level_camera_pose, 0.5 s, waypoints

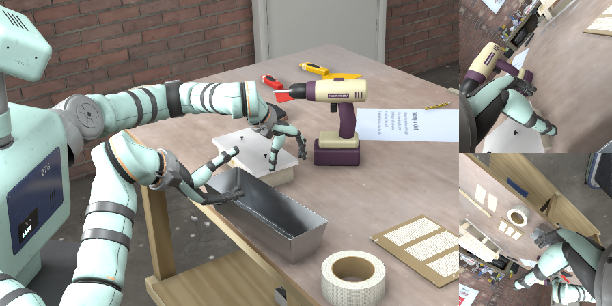R -30 537 971, 90 -11 41, 2 97 22, 78, tips 13 -6 104, 18 85 105, 4 85 105. L 80 727 1358, 1 100 0, -83 1 -55, 75, tips 13 4 105, 17 -84 106, 4 -83 106. Camera 823, -3 46 89, 100 7 0
R493634493590489541502597522078t500500500i500500500m500500500 L520682590501600500417501445075t500500500i500500500m500500500

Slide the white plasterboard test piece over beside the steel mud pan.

R493634493591489541502597522079m500499500 L494679630500600500414500448075i500501500
